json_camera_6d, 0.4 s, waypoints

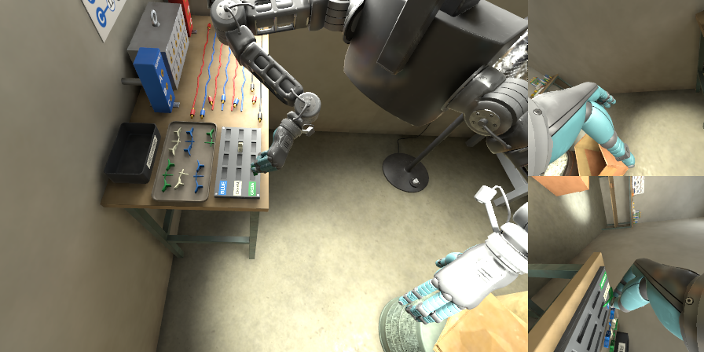R -26 -28 757, -80 34 50, -1 82 -58, 0, tips 15 41 125, 16 55 126, 6 44 68, -10 42 60. L 311 207 493, -5 50 87, 78 -52 34, 96, tips 15 12 123, 21 -106 124, 4 -106 125, -13 -107 122. Camera 700, 5 -50 -87
{"right": {"position": [-0.026, -0.028, 0.757], "rotation": [0.604, 0.462, 0.650, -0.007, 0.818, -0.575], "gripper": 0.000, "thumb": [0.015, 0.041, 0.125], "index": [0.016, 0.055, 0.126], "middle": [0.006, 0.044, 0.068], "ring": [-0.010, 0.042, 0.060]}, "left": {"position": [0.311, 0.207, 0.493], "rotation": [-0.618, -0.698, 0.361, 0.784, -0.516, 0.345], "gripper": 0.096, "thumb": [0.015, 0.012, 0.123], "index": [0.021, -0.106, 0.124], "middle": [0.004, -0.106, 0.125], "ring": [-0.013, -0.107, 0.122]}}

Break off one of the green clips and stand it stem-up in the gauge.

{"right": {"position": [-0.027, -0.024, 0.763], "rotation": [0.460, 0.493, 0.738, 0.014, 0.828, -0.561], "gripper": 0.001, "thumb": [0.017, 0.046, 0.123], "index": [0.016, 0.050, 0.125], "middle": [0.007, 0.044, 0.068], "ring": [-0.010, 0.042, 0.060]}, "left": {"position": [0.312, 0.207, 0.493], "rotation": [-0.618, -0.699, 0.361, 0.784, -0.516, 0.345], "gripper": 0.096, "thumb": [0.015, 0.012, 0.123], "index": [0.021, -0.106, 0.124], "middle": [0.004, -0.106, 0.125], "ring": [-0.013, -0.107, 0.122]}}
